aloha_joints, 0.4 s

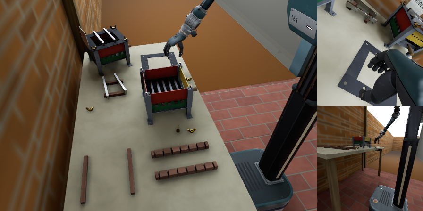R joints 66 83 -119 81 44 2 51, 413 -524 883, 3 1 -100, 100 -3 2, 56, tips 15 11 124, 21 82 125, 4 82 125, -13 83 122, -28 85 109. Torso joints 865. Base. Camera 686 648 1594, -10 -72 -68, -98 18 -4
[1.152, 1.449, -2.084, 1.422, 0.767, 0.042, 0.895, 0.58, 0.015, 0.011, 0.124, 0.021, 0.082, 0.125, 0.004, 0.082, 0.125, -0.013, 0.083, 0.122, -0.028, 0.085, 0.109, 0.865, 0.000, 0.000, 0.000]

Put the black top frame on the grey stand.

[1.181, 1.329, -2.283, 1.144, 0.692, 0.259, 1.096, 0.58, 0.015, 0.011, 0.124, 0.021, 0.082, 0.125, 0.004, 0.082, 0.125, -0.013, 0.084, 0.122, -0.027, 0.085, 0.109, 0.863, 0.000, 0.000, 0.000]
